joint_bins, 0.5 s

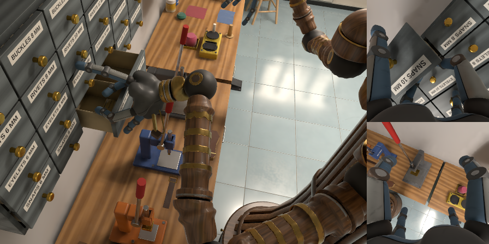R joints 92 58 -39 109 83 -106 110, 520 -675 1399, 61 22 -76, -20 -89 -42, 195, tips 0 -110 179, 109 0 179, 0 109 179, -109 0 179. L joints 42 86 -71 123 -151 93 161, 802 150 1518, 92 8 -38, -7 100 2, 43, tips 0 31 179, 130 0 170, 0 -32 178, -129 0 170. Torso joints 534. Camera 497 680 2165, 9 -62 -78, -98 -21 5

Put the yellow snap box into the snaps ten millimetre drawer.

128 128 128 128 128 128 128 255 128 128 128 128 128 128 128 128 128 128 128 128 128 137 138 128 141 133 126 64 128 130 128 135 128 122 128 126 128 118 128 120 127
